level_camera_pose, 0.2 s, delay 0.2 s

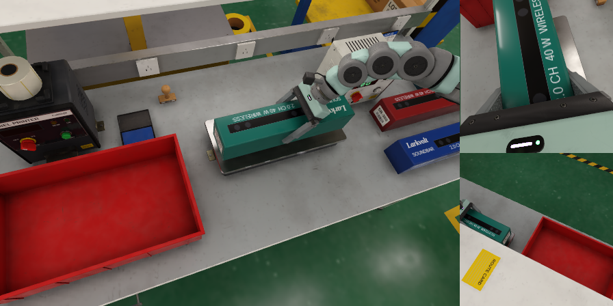R 232 715 451, -53 83 -18, -32 0 95, 99. Base. Camera 867, 10 90 43, 99 -11 0
R558679363447583482468500595099 B500500500

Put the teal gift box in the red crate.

R536671352445582483469500595089
